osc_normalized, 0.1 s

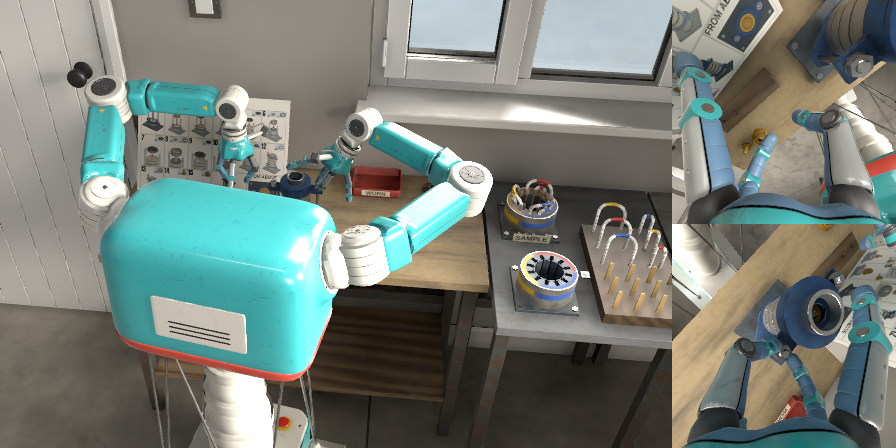R 429 -84 179, -7 50 -87, 99 15 1, 12, tips 0 -13 123, 85 0 116, 0 12 123, -87 0 116. L 397 118 180, -1 0 -100, 16 -99 0, 28, tips 0 21 123, 94 0 110, 0 -21 123, -96 0 109. Camera -933 -469 1247, 74 18 -65, 25 -97 2

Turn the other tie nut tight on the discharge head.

[-0.004, -0.002, 0.000, -0.001, 0.001, -0.158, 1.00, 0.000, 0.000, 0.000, 0.000, 0.000, 0.000, 0.000, -0.012, -0.006, 0.000, 0.000, 0.000, 0.000, 0.000, 0.000, 0.000, 0.000, 0.000, 0.56, 0.000, 0.000, 0.000, 0.000, 0.000, 0.000, 0.000, 0.000, 0.000, 0.000, 0.000, 0.000]
